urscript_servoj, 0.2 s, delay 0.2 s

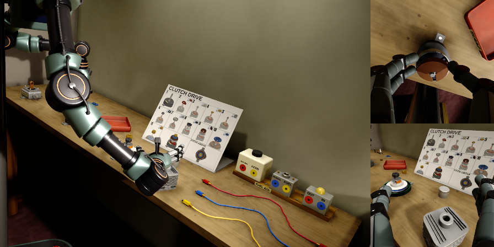R joints -4 32 50 -50 84 135, 406 -322 138, 49 87 -7, 87 -48 14, 126, tips 0 -75 146, 12 74 147, -12 74 147. L joints -32 24 127 20 -92 146, 251 301 119, 0 0 -100, 67 -74 0, 47, tips 0 33 145, 12 -29 146, -12 -34 147. Torso joints 945. Base. Camera -49 -1214 599, 49 81 -33, 87 -46 17
servoj([-0.0712, 0.5558, 0.8802, -0.8648, 1.4624, 2.3636]) # right
rq_move(0) # right
set_thumb([0.000, -0.075, 0.146]) # right
set_index([0.012, 0.074, 0.147]) # right
set_middle([-0.012, 0.074, 0.147]) # right
servoj([-0.5596, 0.4149, 2.2122, 0.3459, -1.6081, 2.5464]) # left
rq_move(159) # left
set_thumb([0.000, 0.033, 0.145]) # left
set_index([0.012, -0.029, 0.146]) # left
set_middle([-0.012, -0.034, 0.147]) # left
set_torso([0.945])
set_base([0.000, 0.000, 0.0000])

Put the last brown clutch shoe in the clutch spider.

servoj([-0.5567, 0.3921, 2.1821, 0.3276, -1.5879, 2.5152]) # left
rq_move(189) # left
set_thumb([0.000, 0.029, 0.144]) # left
set_middle([-0.012, -0.029, 0.146]) # left
